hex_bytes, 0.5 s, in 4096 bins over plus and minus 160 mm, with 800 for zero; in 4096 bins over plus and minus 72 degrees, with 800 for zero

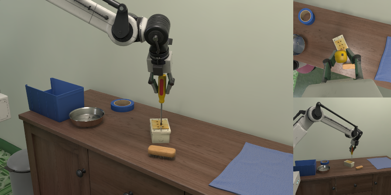R 58 366 1051, 10 91 41, 98 -1 -21, 28. Base. Camera 576, 0 35 94, 100 -1 0

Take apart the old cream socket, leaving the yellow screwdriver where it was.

7D280483D800800800FFF800800800
